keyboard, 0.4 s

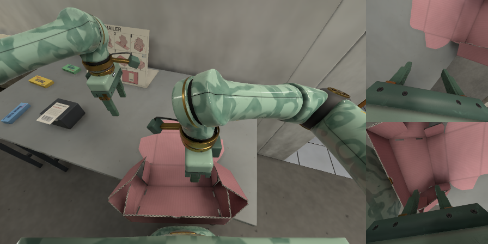R 28 359 133, 0 99 -11, 3 11 99, 40. L -209 342 344, 1 100 0, -2 0 -100, 75. Base. Head 0 52. Camera 1356, 0 79 61, 100 0 0

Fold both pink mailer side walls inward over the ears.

R> s1 L> s1 B -61 0 0.1
